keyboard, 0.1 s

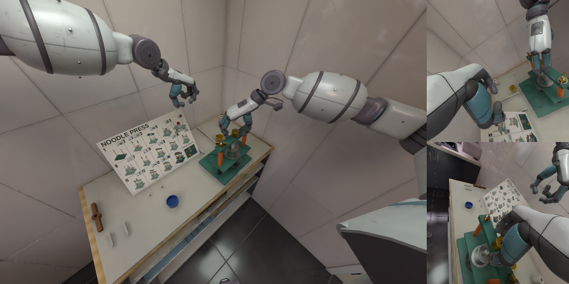R 100 441 489, 0 100 -1, -100 0 2, 57, tips 21 19 153, 34 97 154, 9 97 154. L -121 343 569, -1 100 0, -69 -1 -72, 11, tips 24 -36 133, 26 -81 135, 9 -55 93. Base. Head -15 46. Camera 1539, 0 72 70, 100 0 0

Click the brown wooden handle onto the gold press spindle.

R> d1 e2 x8 L> x1
